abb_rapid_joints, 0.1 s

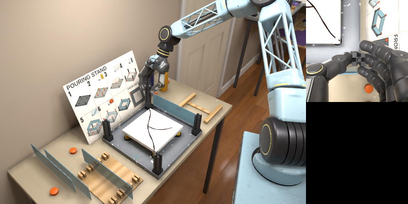R joints 76 52 50 96 -13 50 -9, 642 -367 143, 23 40 -88, 93 -37 8, 18, tips 0 -21 176, 30 13 176, 0 21 178, -30 12 176. Torso joints 551. Base. Camera 251 622 897, 27 -73 -62, -94 -35 0
MoveAbsJ [76.2,52.0,50.0,96.1,-12.6,49.8,-9.0], vmax, fine, tool0;
g_MoveTo 18.4;
Set_thumb [0.0,-20.6,175.6];
Set_index [30.3,13.2,175.6];
Set_middle [0.0,21.1,178.4];
Set_ring [-30.3,12.4,175.8];
Set_torso [550.5];
Set_base [0.0,0.0,0.0];

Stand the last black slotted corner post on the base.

MoveAbsJ [76.0,52.0,50.0,95.8,-12.6,50.0,-9.0], vmax, fine, tool0;
g_MoveTo 3.3;
Set_thumb [0.0,-12.6,172.9];
Set_index [30.3,13.1,175.6];
Set_middle [0.0,7.1,174.0];
Set_ring [-30.3,12.3,175.9];
Set_base [0.2,0.0,0.0];
